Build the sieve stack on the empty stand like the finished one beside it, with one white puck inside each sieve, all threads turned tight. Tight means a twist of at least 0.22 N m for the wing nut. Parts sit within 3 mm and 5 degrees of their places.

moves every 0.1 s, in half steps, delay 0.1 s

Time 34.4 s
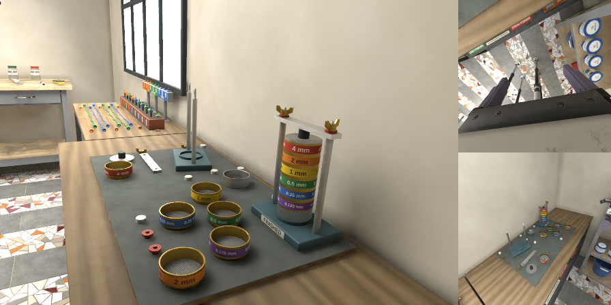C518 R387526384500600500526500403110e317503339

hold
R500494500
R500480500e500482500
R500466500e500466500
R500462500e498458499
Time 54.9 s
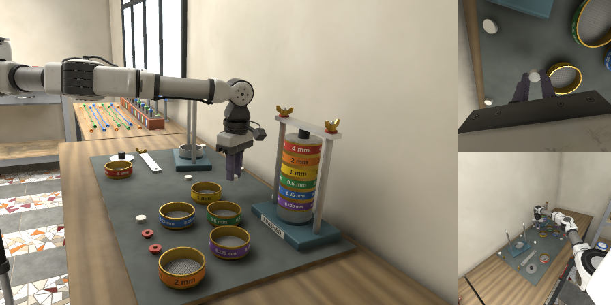C518 R508588452500600500443500418022e418524440

R481500395500490500500
R483500417500492500500
R490502445498494499500
R494500475
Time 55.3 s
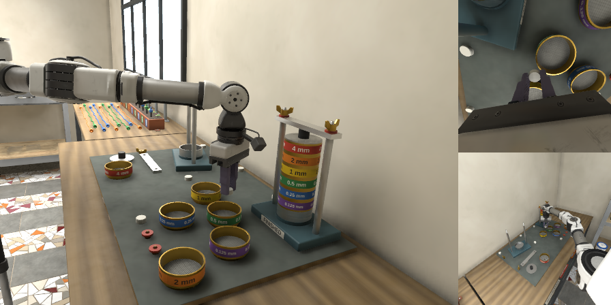C518 R504588431500600500448500414022e414524431

R498500493
R500500500
hold
B500499500
B500495498
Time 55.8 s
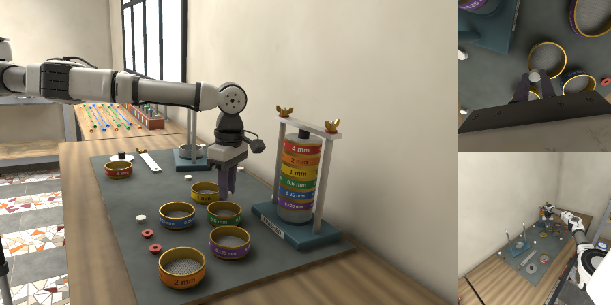C518 R503588428500600499449500414022e413524430

B499486494
B499476490
R499500496502500501500 B499469487
B499465485
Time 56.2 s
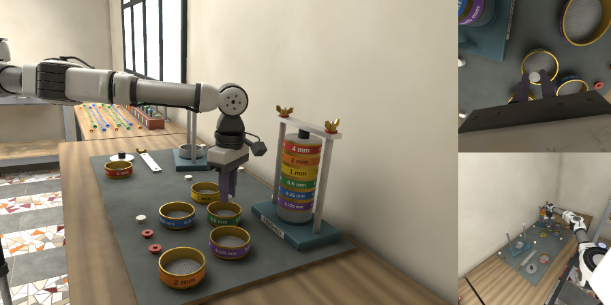C518 R504588420500600499448499415022e413524423

B499465485
B499468487
B499475490
R501500503 B500484493
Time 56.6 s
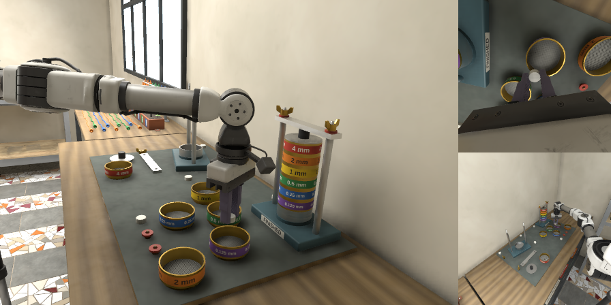C518 R505588399500600500445500417022e415524404

hold
hold
hold
hold
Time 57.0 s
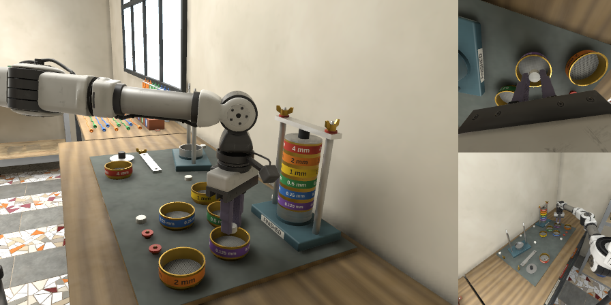C518 R506588390500600500443500418022e416525398

hold
hold
hold
hold
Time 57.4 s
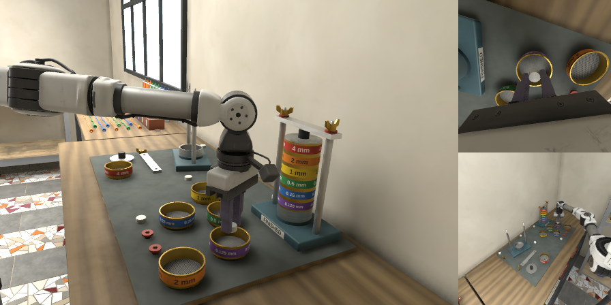C518 R505588390500600500444500417022e416525399

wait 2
R499514502
R499528502
R499536502
R499536502
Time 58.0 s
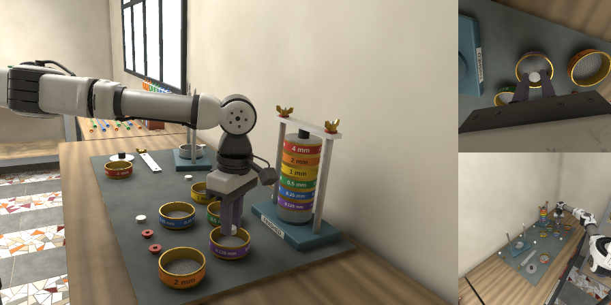C518 R505590391500600500444500417022e416526398

R499532502
R500528500
R500518500
R500506500500500500516
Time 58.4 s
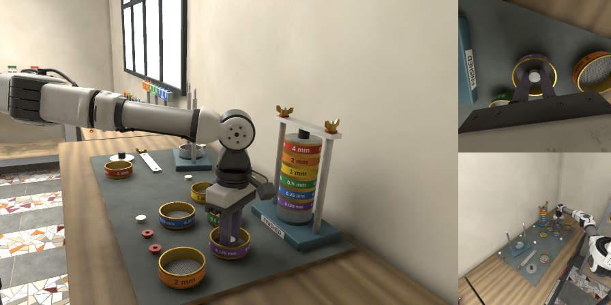C518 R505596391500600500444500417022e416529398

hold
hold
hold
hold
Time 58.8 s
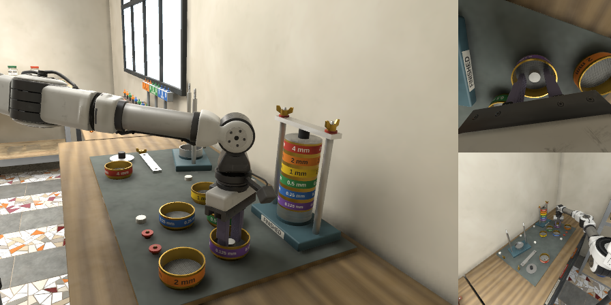C518 R505598391500600500444500417036e416530399

hold
R502484501
R502470501
R500460500
R498466499500500500540
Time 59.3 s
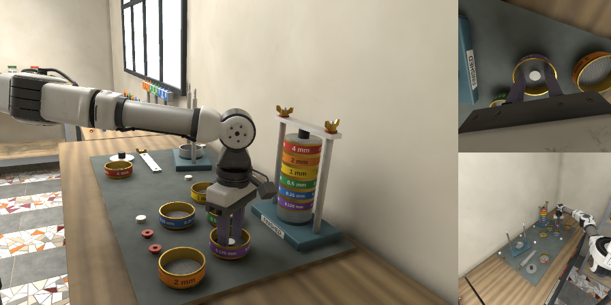C518 R505596391500600500444500417038e416528399

R500478500500500500540
R500492500500500500540
R500500500500500500540
R500500500500500500540
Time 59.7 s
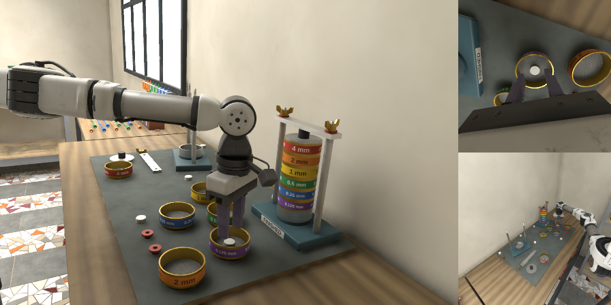C518 R505590391500600500444500417046e415526398

R500500500500500500533
hold
hold
hold
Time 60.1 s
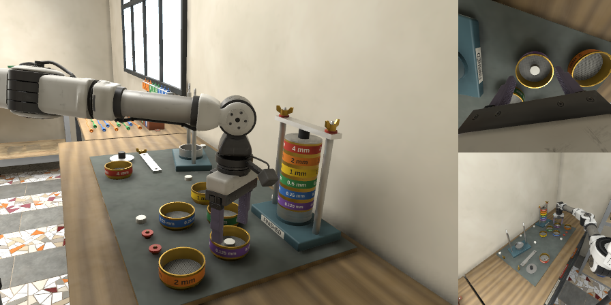C518 R505590391500600500444500417081e415526398

hold
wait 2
R500516500
R500530500
R500538500
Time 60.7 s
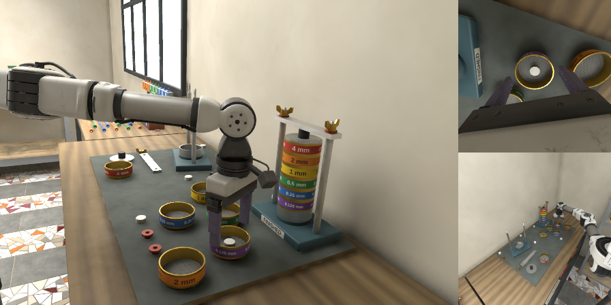C518 R505592391500600500444500417094e415526398

R502534501
R500522500
hold
R500500500
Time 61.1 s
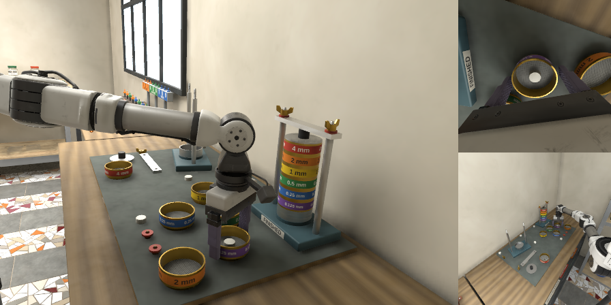C518 R505598391500600500444500417094e416530399

R500500500500500500460
R500500500500500500460
R500500500500500500460
hold
R500500500500500500460
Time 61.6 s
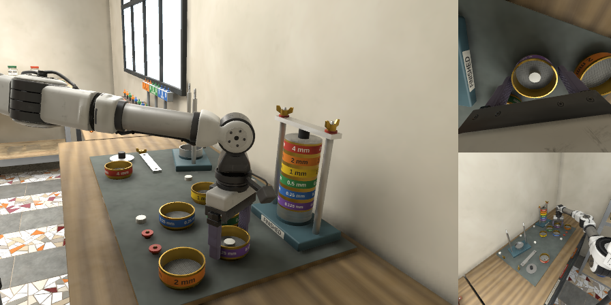C518 R505598391500600500444500417084e416530398

R500500500500500500460
R500500500500500500490
R500500500500500500490
R500500500500500500490
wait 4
R499482502
R497464508
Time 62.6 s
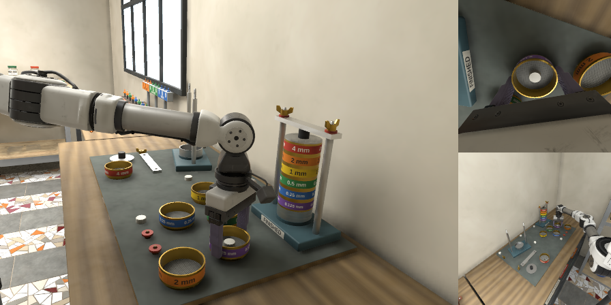C518 R505598391500600500444500417080e416530398

R488442528
R472436554
R461450579
R452474597
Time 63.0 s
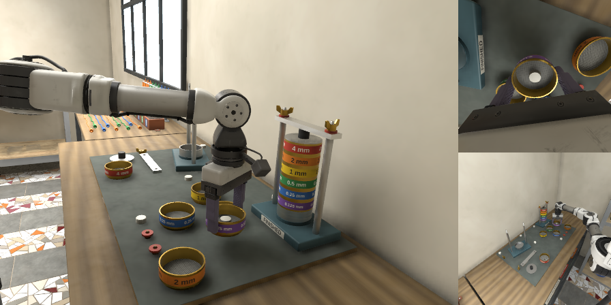C518 R502586398500600499444500417080e412523395

R449490605
R448494607
R448496607
R448498607
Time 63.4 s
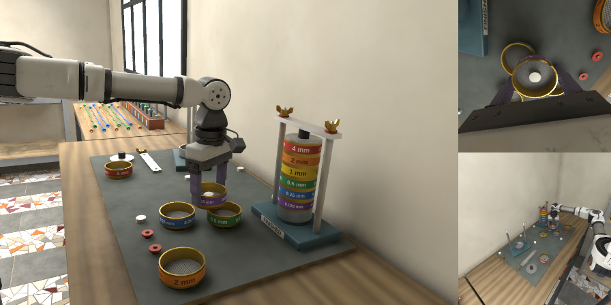C518 R492584420501600500444500417080e407518389

R448498607
R448498607
R449496605
R449496605
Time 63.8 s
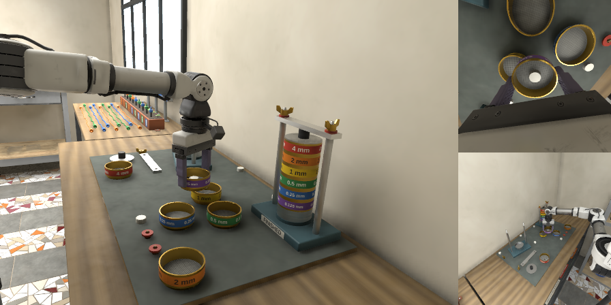C518 R482583442501600500443500418080e407515390

R448496607
R448496607
R449496605
R449496605
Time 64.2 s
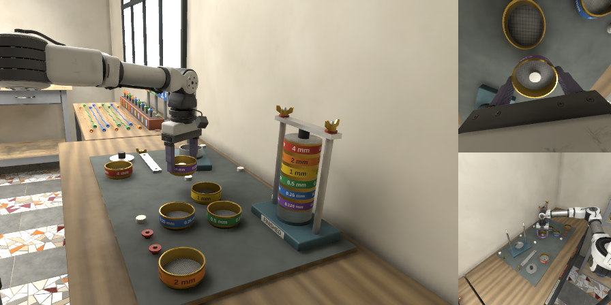C518 R471583464501600500443500418080e411513395

R449496605
R451496606
R451496606501500503500
R451496606
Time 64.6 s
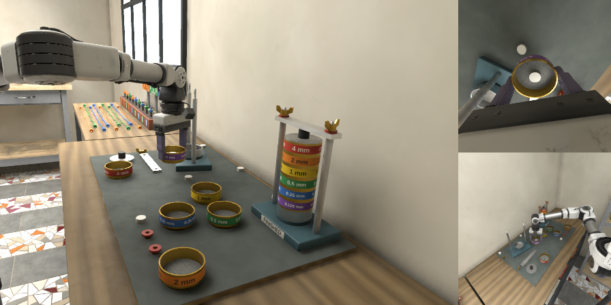C518 R462582485501600500443500418080e418511405

R453496606
R463496608
R496496605
R533496597
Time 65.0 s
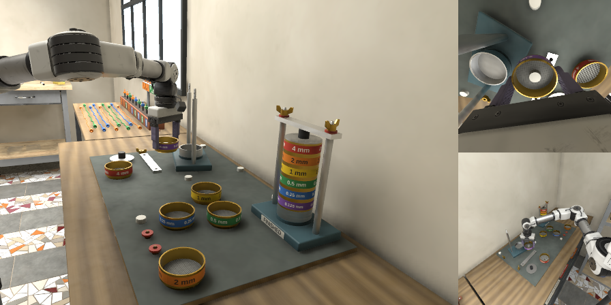C518 R454581505500600500443500418080e425510420

R569496574
R588498551
R580498527
R557498514
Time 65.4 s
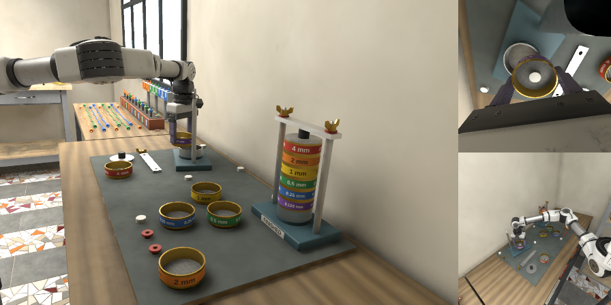C518 R467581521499600500443499418080e430513438

R529500502
R511500500501500498500
hold
hold
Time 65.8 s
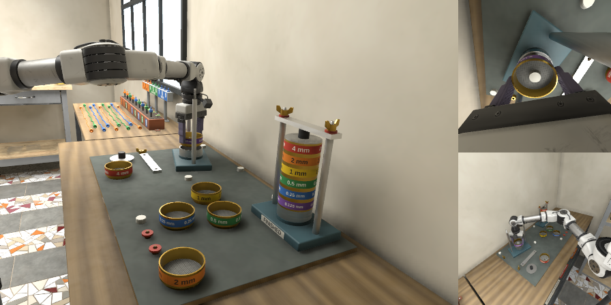C518 R472581522500600500443500418080e431515442

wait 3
R501506498
R499512496
R499516497
R500516500
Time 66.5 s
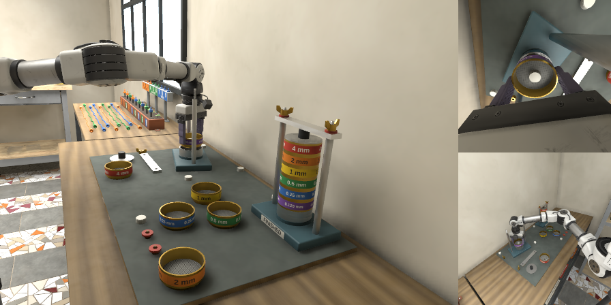C518 R473582522500600500443500418080e431515442

R500514500
R500512500
hold
hold
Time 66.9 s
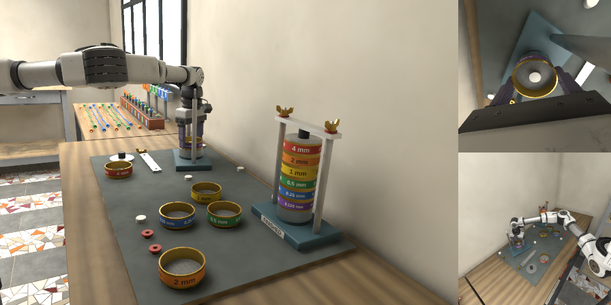C518 R473585522500600500443500418080e431517442

R500500500
hold
R500500500500500500512
hold
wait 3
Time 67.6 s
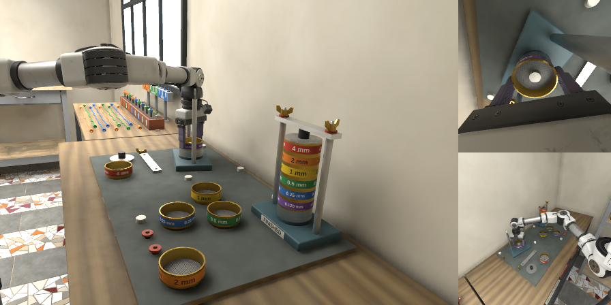C518 R473586522500600500443500418087e431517442

hold
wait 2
R500484500
R498466499
R494456498
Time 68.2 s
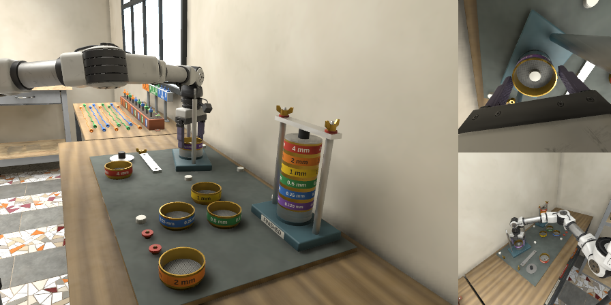C518 R473584522500600500443500418092e431516442

R485462495500500500497
R461478486
R438492471498498499500
R426502447497498497500
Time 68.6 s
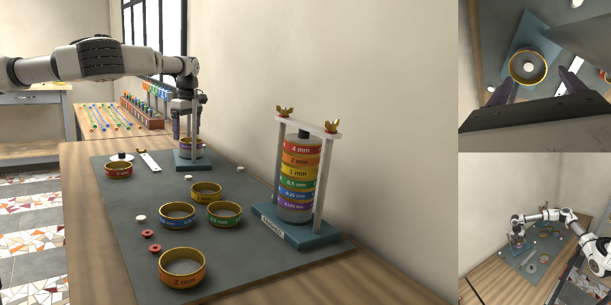C518 R469577521500600500443500418092e430512439

R426508424496498494500
R437510403495498492469
R454510392493498491460
R488512387491496490468
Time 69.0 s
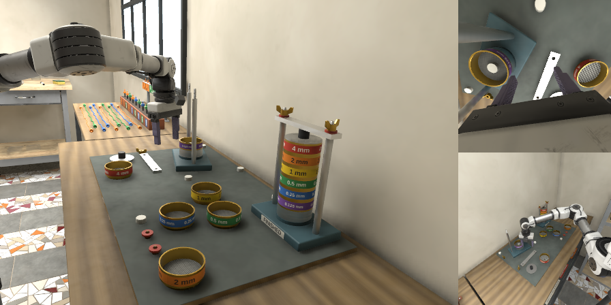C518 R454578507505600498445501417075e425507423

R521514390490496488479
R561514407490496488500
R590512428491496488500
R609510446493496489500
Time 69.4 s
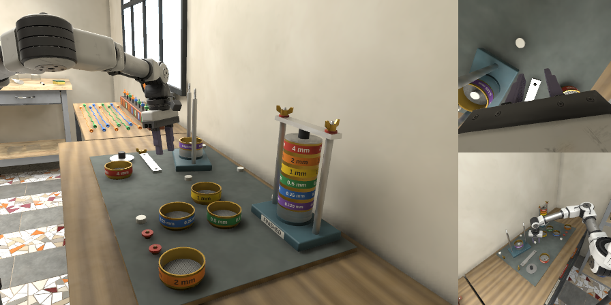C518 R457581485513599492447500415039e417504407

R614510454494496487500
R617508460494496487500
R617510460494496487500
R618508462494496487500
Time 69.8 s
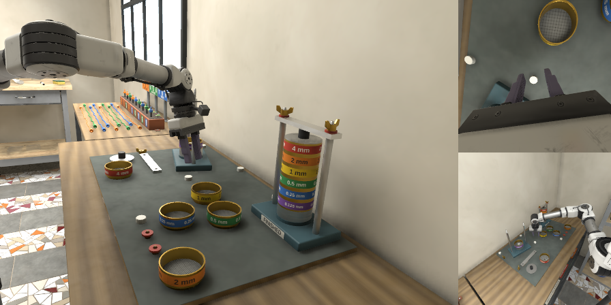C518 R480583475521597488450500414039e418507408

R617508460492498486500
R616508461494496487500
R616510461494496487500
R618508462494496487500
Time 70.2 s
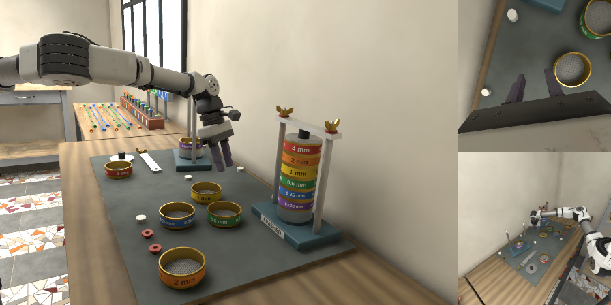C518 R506585465530594483452500412039e422512413

R618508462494496487500
R616508463494496487500
R609508465494498487500
R584506473495498490500
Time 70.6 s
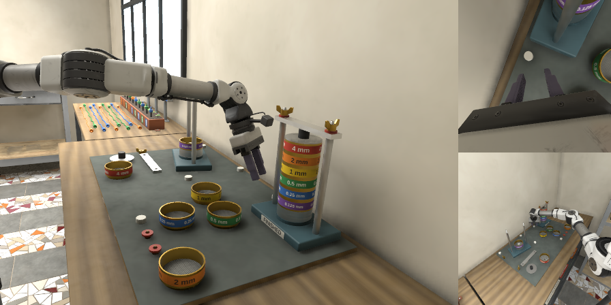C518 R529587456537591480454500411039e428519424

R557504483496498492500
R528500493
R511500500
R502500501501500498500
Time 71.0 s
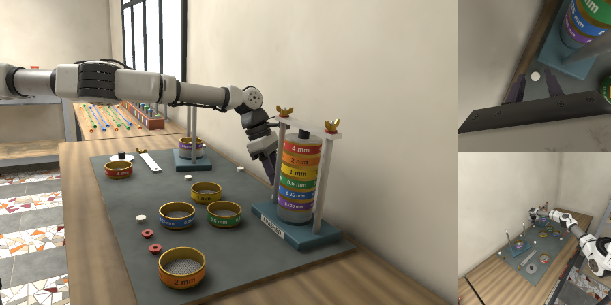C518 R539587453541589479455499411039e431525434

hold
hold
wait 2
R501512503
R501526503
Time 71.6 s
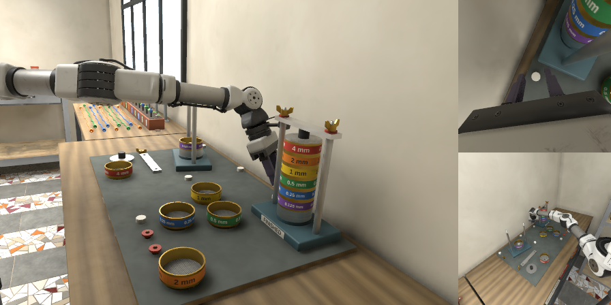C518 R539588453542588479455500411039e431525434

R501540503
R501546503
R499542504
R499532502
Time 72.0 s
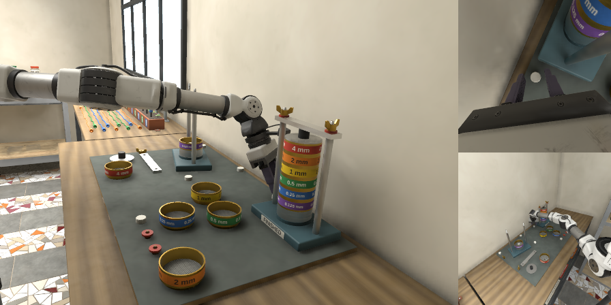C518 R540595453542588479455500411039e431528435

R500518500
hold
hold
R500498500500500500460
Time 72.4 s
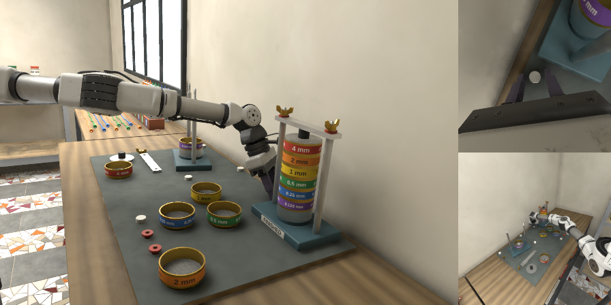C518 R539599454542588479455500411039e431531436

hold
R500500500
hold
hold
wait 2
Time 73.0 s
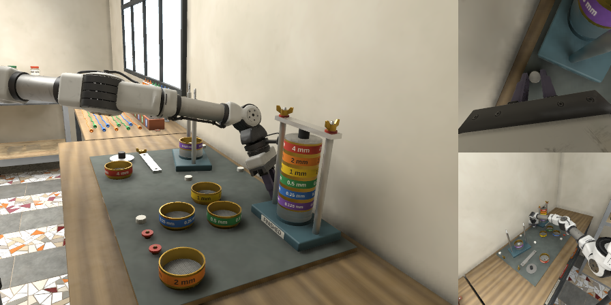C518 R539599454542588479455500411024e431531436

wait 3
R498486499
R494468498
R475446493
R451440489
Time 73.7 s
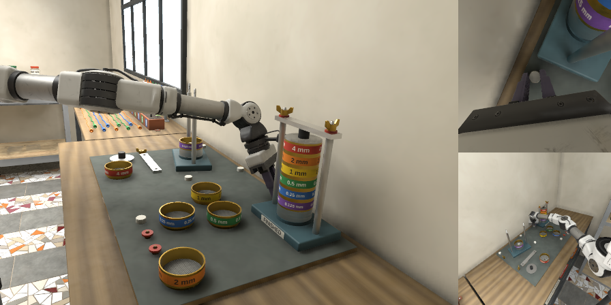C518 R539596453542588479455500411022e431529434

R424452481
R402474477
R393492474
R393500467
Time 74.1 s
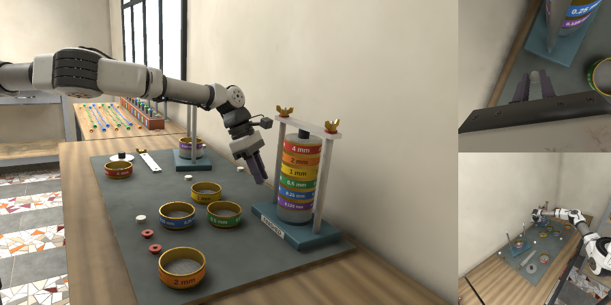C518 R525587450543588479455500411022e425517416

R395504460
R398504452
R406502442
R411502434
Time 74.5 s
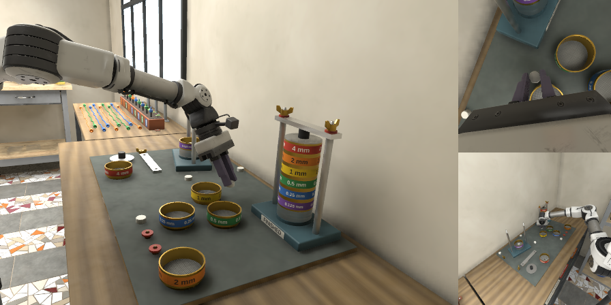C518 R504586443543588479455500411022e413509399

R419502424
R425502420
R431502420
R436502424e424490447
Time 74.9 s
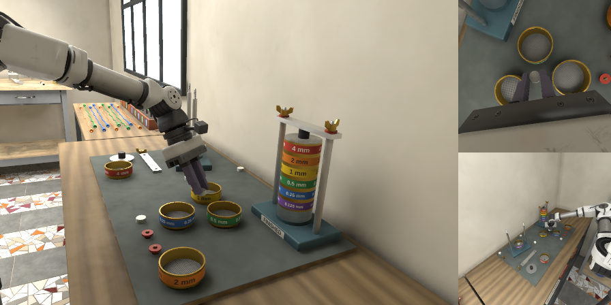C518 R487587428542588479455501411022e398503385

R451500442e438510454
R469502463e456526463
R485502482e481520482
Re494510494
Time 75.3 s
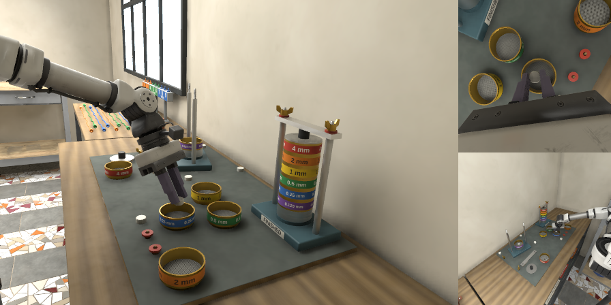C518 R477587416542588480455501411022e385504376

hold
hold
hold
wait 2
R502512501
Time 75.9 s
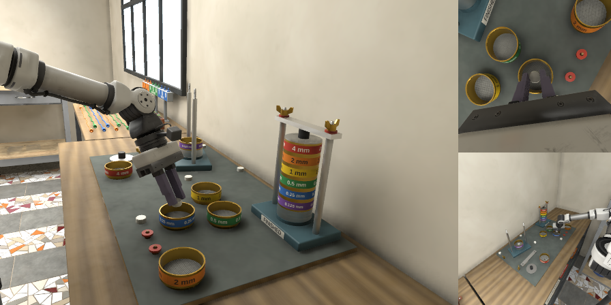C518 R476587415542588479455500411022e384506375

R504524501
R504534501
R504534501
R500532500
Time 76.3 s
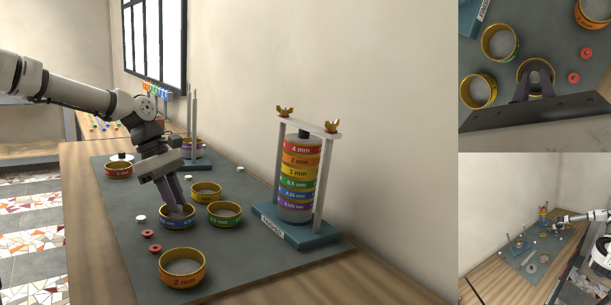C518 R477592416542588479455500411022e385508375

R500526500
R499516502
R500506500500500500516
hold
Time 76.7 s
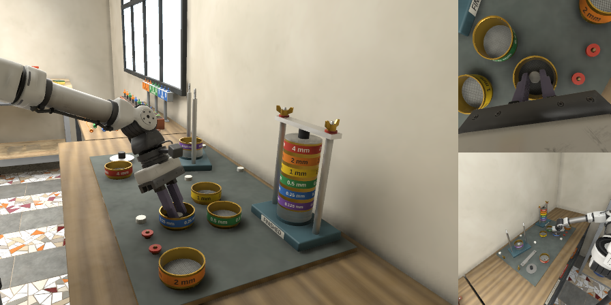C518 R477596416542588479455501411022e387511375

hold
hold
hold
hold
hold
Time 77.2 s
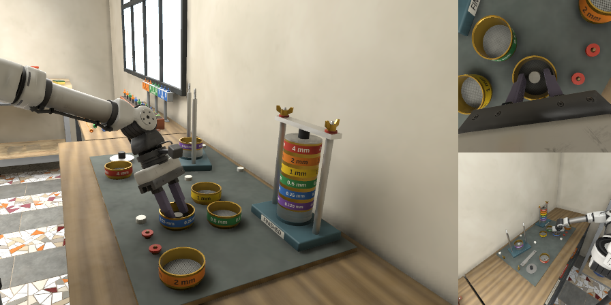C518 R477596416542588479455500411038e387511375

hold
R500486500
R500472500
R500466500
R499468502
R500480500
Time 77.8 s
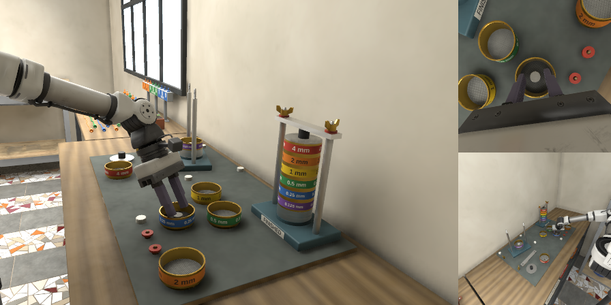C518 R477592416542588479455500411038e386508375

R500492500
hold
hold
R500492500501502504511
R497482501505504510531
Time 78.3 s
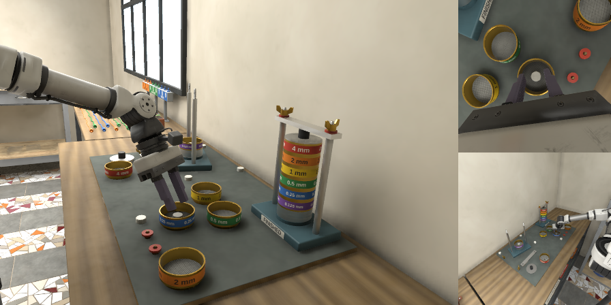C518 R477589416542588479455500411038e385507375

R495472502508506518500
R495466502511506521540
R497470501510506521537
R497480501509504516530
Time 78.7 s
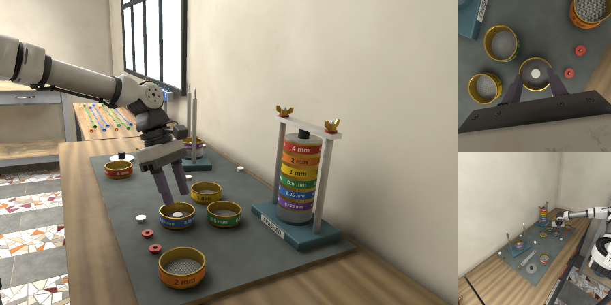C518 R476584416532593483452500412056e386504376

R497490501510504514500
R497494501510504514506
R500500500507504515500
R500504500507504515500
